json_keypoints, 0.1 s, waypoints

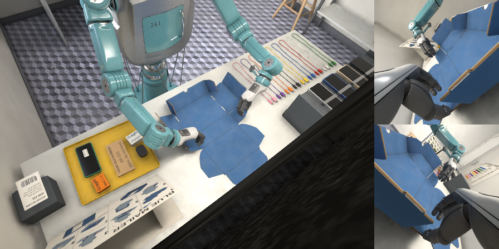R 616 -154 56, 22 20 -95, 6 97 22, 34, tips 16 20 125, 21 69 125, 4 69 125. L 601 139 57, 24 -18 -95, -15 96 -22, 36, tips 16 -19 125, 21 -70 126, 4 -70 126. Base. Camera 892 -429 890, -38 32 -87, 56 83 6
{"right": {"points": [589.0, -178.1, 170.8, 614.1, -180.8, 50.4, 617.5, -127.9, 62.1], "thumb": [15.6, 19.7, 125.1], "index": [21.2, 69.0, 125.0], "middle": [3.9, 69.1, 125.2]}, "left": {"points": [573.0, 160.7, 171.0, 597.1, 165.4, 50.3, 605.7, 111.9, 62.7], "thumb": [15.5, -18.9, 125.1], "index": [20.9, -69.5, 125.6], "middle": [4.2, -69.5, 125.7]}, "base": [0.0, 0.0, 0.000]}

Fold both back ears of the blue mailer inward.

{"right": {"points": [588.4, -153.9, 186.1, 613.5, -145.8, 67.8, 615.9, -111.9, 75.8], "thumb": [17.6, 38.7, 121.1], "middle": [3.7, 68.5, 125.2]}, "left": {"points": [573.5, 136.0, 185.9, 599.3, 132.8, 67.1, 605.2, 94.5, 76.1], "thumb": [18.5, -38.9, 121.1], "index": [21.3, -70.1, 125.6], "middle": [4.3, -69.7, 125.0]}, "base": [-0.3, -0.5, 0.000]}
